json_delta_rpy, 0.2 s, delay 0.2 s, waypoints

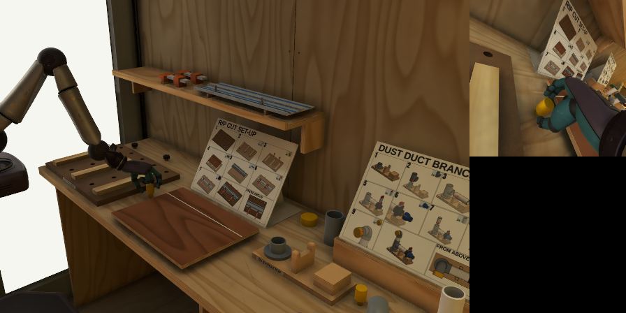R 508 -305 42, 24 -17 -96, 79 -54 29, 48, tips 15 15 124, 24 78 125, 6 78 125, -10 40 66, -21 39 60. Base. Camera -320 -1731 811, 62 70 -37, 75 -66 -1

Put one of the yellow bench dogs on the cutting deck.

{"arm": {"position": {"x": -0.4, "y": -0.1, "z": -2.8}, "thumb": {"thumb_x": 0.2, "thumb_y": -0.2, "thumb_z": 0.0}, "index": {"index_x": 0.0, "index_y": 0.1, "index_z": 0.5}, "middle": {"middle_x": 0.0, "middle_y": 0.2, "middle_z": 0.0}, "ring": {"ring_x": -0.1, "ring_y": -0.1, "ring_z": 0.0}, "little": {"little_x": 0.1, "little_y": -0.1, "little_z": -0.3}}, "base": {"forward": 0.1, "left": -0.1, "turn_left": 0.0}}
